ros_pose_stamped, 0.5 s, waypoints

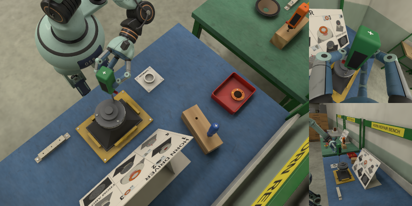R 379 -111 1160, 27 -91 -32, -96 -25 -9, 36, tips 0 -36 146, 18 14 144, -10 17 141. Base. Camera 769 -290 1909, -27 29 -92, 71 70 1
pose: {position: {x: 0.3790, y: -0.1113, z: 1.1603}, orientation: {x: 0.626, y: -0.516, z: 0.485, w: 0.327}}
gripper: {position: 0.0362}
thumb: {thumb_x: 0.0000, thumb_y: -0.0364, thumb_z: 0.1460}
index: {index_x: 0.0179, index_y: 0.0138, index_z: 0.1437}
middle: {middle_x: -0.0095, middle_y: 0.0168, middle_z: 0.1413}
base: {forward: 0.0000, left: 0.0000, turn_left: 0.000}

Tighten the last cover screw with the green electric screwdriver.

pose: {position: {x: 0.3787, y: -0.1117, z: 1.1557}, orientation: {x: 0.630, y: -0.515, z: 0.479, w: 0.330}}
gripper: {position: 0.0207}
thumb: {thumb_x: -0.0010, thumb_y: -0.0114, thumb_z: 0.1363}
index: {index_x: 0.0071, index_y: -0.0016, index_z: 0.1365}
middle: {middle_x: -0.0021, middle_y: 0.0049, middle_z: 0.1355}
